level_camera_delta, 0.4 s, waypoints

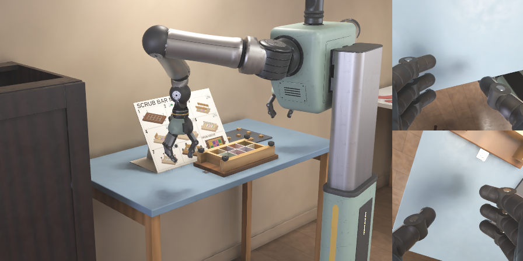R 369 623 2359, -1 100 1, -95 -1 30, 50, tips 0 -35 144, 23 33 147, 0 34 146, -23 33 146. L -58 669 1946, 0 100 0, 93 0 37, 51, tips 0 35 145, 23 -33 147, 0 -34 147, -23 -33 147. Base. Camera 1638, 0 28 96, 100 1 0

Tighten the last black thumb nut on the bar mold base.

R500500499500500500501t500499500i500499500m500500500r500500500 L475501421499500500499t500500500i500500500m500500500r500500500 B500500500
